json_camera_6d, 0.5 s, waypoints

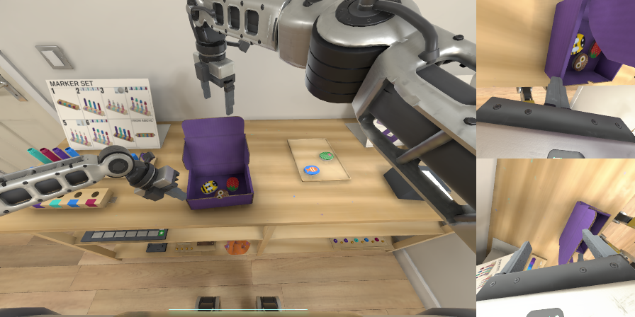R -61 -170 474, 0 61 79, 66 60 -46, 100. L -178 120 505, 47 55 70, 88 -39 -29, 0. Base. Head 0 49. Camera 1341, 0 -66 -75
{"right": {"position": [-0.061, -0.170, 0.474], "rotation": [0.752, -0.523, 0.403, 0.660, 0.597, -0.457], "gripper": 0.100}, "left": {"position": [-0.178, 0.120, 0.505], "rotation": [-0.113, -0.744, 0.659, 0.878, -0.386, -0.285], "gripper": 0.000}, "base": [0.000, 0.000, 0.000], "head": [0.001, 0.848]}

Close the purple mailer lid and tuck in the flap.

{"right": {"position": [-0.057, -0.141, 0.469], "rotation": [0.752, -0.507, 0.422, 0.660, 0.579, -0.479], "gripper": 0.100}, "left": {"position": [-0.178, 0.127, 0.512], "rotation": [-0.112, -0.744, 0.659, 0.878, -0.385, -0.285], "gripper": 0.000}, "base": [0.000, 0.000, 0.000], "head": [0.001, 0.847]}
